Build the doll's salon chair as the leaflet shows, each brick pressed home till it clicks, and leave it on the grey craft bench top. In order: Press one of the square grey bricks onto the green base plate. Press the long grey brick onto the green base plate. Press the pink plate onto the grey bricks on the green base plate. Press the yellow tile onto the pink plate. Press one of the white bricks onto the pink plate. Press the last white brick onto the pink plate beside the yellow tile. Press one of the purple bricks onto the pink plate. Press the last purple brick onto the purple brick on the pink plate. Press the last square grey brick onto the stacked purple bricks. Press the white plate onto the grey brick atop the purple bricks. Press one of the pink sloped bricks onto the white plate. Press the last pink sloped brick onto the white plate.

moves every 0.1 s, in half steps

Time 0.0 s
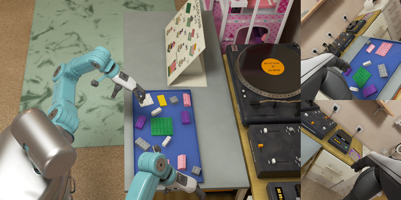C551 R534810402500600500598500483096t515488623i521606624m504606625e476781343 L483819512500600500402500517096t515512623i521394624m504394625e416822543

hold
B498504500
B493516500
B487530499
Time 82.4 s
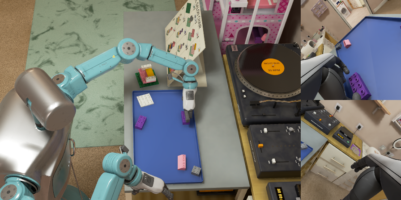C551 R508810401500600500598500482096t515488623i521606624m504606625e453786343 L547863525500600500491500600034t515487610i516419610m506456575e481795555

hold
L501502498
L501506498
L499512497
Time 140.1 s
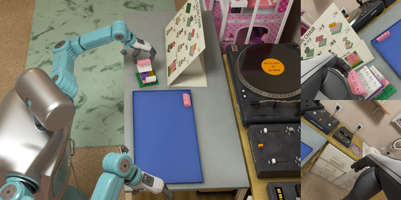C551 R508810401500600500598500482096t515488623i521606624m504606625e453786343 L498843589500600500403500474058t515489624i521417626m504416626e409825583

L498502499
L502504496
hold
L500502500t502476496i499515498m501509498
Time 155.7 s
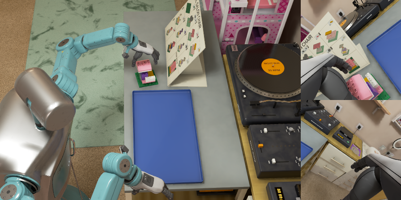C551 R508810401500600500598500482096t515488623i521606624m504606625e453786343 L500838581497600503403498476091t515507624i521401625m504400625e415823584

L507450538t500499500m500501500
L512464563499500502500
L514472577
L515472580
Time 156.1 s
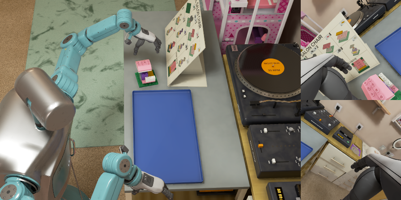C551 R508810401500600500598500482096t515488623i521606624m504606625e453786343 L502829593495600501403495476090t515505624i521401625m504401625e420818586

L511478565
L508486545
L506492523
L503498508
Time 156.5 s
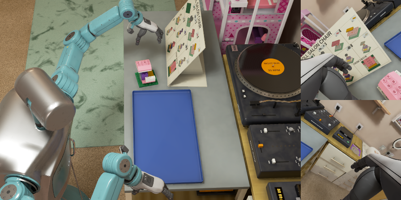C551 R508810401500600500598500482096t515488623i521606624m504606625e453786343 L504825603495600501403496476090t515506624i521401625m504401625e424814586

hold
hold
hold
hold
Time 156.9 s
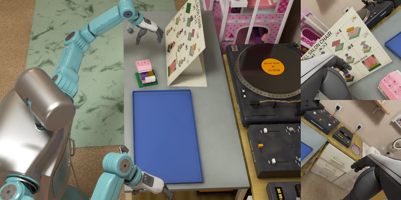C551 R508810401500600500598500482096t515488623i521606624m504606625e453786343 L504825603495600502403496476090t515506624i521401625m504401625e424814586

hold
hold
hold
hold
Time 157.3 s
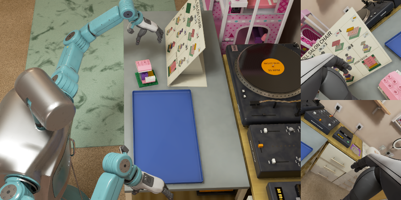C551 R508810401500600500598500482096t515488623i521606624m504606625e453786343 L504825603495600502403496476090t515506624i521401625m504401625e423814586

done
